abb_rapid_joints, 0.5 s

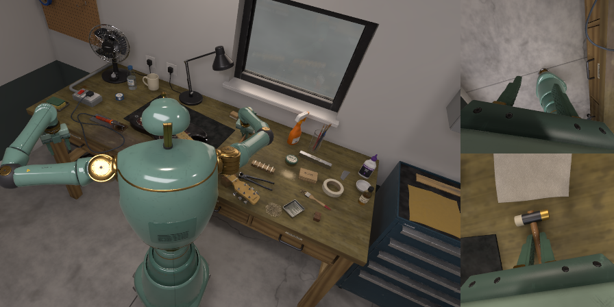R joints 79 54 -87 63 96 -79 72, 575 -502 14, 20 -18 -96, -60 -80 2, 12. L joints -48 85 70 117 144 -133 95, 329 471 206, 0 0 -100, 39 -92 0, 60. Torso joints 364. Base. Camera -776 34 1225, 68 -23 -69, -21 -97 12
T_ROB_R: MoveAbsJ [79.2,54.3,-87.3,62.5,96.0,-78.9,71.6], vmax, fine, tool0;
T_ROB_R: g_MoveTo 12.2;
T_ROB_L: MoveAbsJ [-48.3,85.1,69.9,117.1,143.7,-132.9,95.1], vmax, fine, tool0;
T_ROB_L: g_MoveTo 60.0;
Set_torso [363.7];
Set_base [0.0,0.0,0.0];

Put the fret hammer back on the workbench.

T_ROB_R: MoveAbsJ [79.4,54.3,-87.3,62.5,96.2,-79.3,71.6], vmax, fine, tool0;
T_ROB_R: g_MoveTo 44.2;
T_ROB_L: MoveAbsJ [-48.3,85.1,69.9,117.1,143.7,-132.8,95.0], vmax, fine, tool0;
Set_base [-0.1,-0.2,0.0];
